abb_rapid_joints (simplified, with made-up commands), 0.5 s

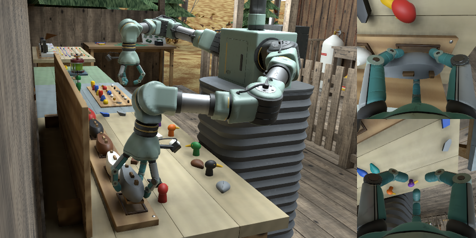R joints 113 65 -110 112 -114 106 -29, 431 -360 184, 0 0 -100, -77 -64 0, 39, tips 0 -27 132, 24 13 133, -23 14 133. L joints 70 49 -66 71 -136 102 107, 601 394 66, 14 -7 -99, -48 87 -13, 64, tips 0 38 146, 32 -20 146, -38 -22 146. Torso joints 403. Base. Camera 829 1241 507, -36 -89 -28, -93 36 4
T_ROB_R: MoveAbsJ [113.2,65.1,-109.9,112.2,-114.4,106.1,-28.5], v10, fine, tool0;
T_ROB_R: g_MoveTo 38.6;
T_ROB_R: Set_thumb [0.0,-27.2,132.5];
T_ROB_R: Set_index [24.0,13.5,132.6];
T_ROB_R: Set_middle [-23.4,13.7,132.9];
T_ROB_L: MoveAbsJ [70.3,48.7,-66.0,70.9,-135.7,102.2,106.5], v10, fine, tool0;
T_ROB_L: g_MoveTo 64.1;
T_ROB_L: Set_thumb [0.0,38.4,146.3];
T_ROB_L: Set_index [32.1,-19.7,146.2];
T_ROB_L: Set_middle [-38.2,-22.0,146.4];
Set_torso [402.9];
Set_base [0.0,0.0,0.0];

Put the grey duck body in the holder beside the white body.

T_ROB_R: Set_thumb [0.0,-27.1,132.8];
T_ROB_R: Set_index [24.2,13.4,132.8];
T_ROB_R: Set_middle [-23.3,13.7,133.0];
T_ROB_L: MoveAbsJ [69.1,48.1,-66.1,69.7,-135.6,101.0,105.8], v10, fine, tool0;
T_ROB_L: g_MoveTo 49.5;
T_ROB_L: Set_thumb [0.0,33.8,144.9];
T_ROB_L: Set_index [28.4,-20.1,145.4];
T_ROB_L: Set_middle [-29.3,-15.8,144.6];
